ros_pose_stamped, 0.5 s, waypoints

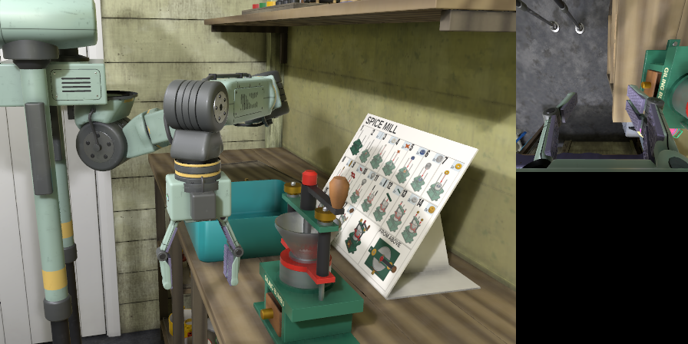R 337 -484 110, 0 0 -100, 100 0 0, 80. Base. Camera 218 -1175 448, 28 93 -25, 96 -28 1
pose: {position: {x: 0.3373, y: -0.4842, z: 0.1098}, orientation: {x: -0.708, y: -0.707, z: 0.000, w: 0.000}}
gripper: {position: 0.0798}
base: {forward: 0.0000, left: 0.0000, turn_left: 0.000}

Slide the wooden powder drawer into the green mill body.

finished: true
